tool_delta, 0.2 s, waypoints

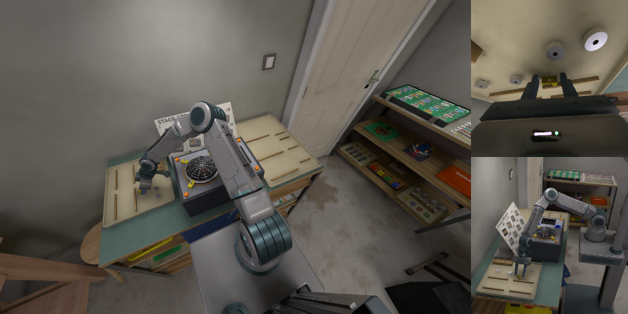R -474 727 395, -47 87 -13, 26 0 -97, 43. Base. Camera 1599, 0 77 64, 100 0 0

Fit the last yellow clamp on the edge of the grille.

R500500500500500500460 B500500500
